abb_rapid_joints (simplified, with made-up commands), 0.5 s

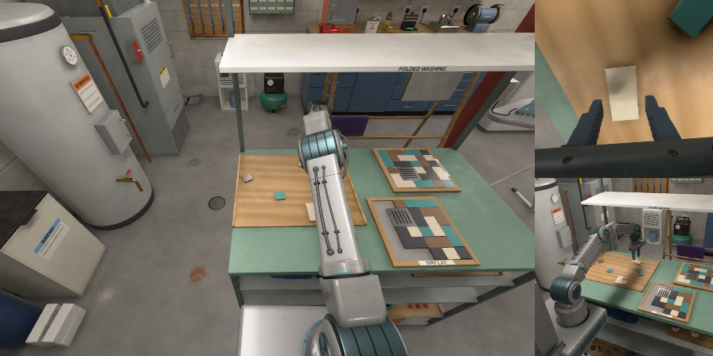R joints -7 68 -25 45 24 71 91, 761 -20 57, -1 0 -100, -98 22 1, 48. Torso joints 545. Base. Camera 4 152 717, 69 1 -72, 2 -100 0
MoveAbsJ [-7.3,67.9,-24.7,45.4,24.4,70.7,91.5], v10, fine, tool0;
g_MoveTo 48.1;
Set_torso [544.6];
Set_base [0.0,0.0,0.0];

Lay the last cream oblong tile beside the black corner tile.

MoveAbsJ [-7.1,69.2,-24.4,44.7,24.6,69.9,91.6], v30, fine, tool0;
Set_base [0.2,0.0,0.0];
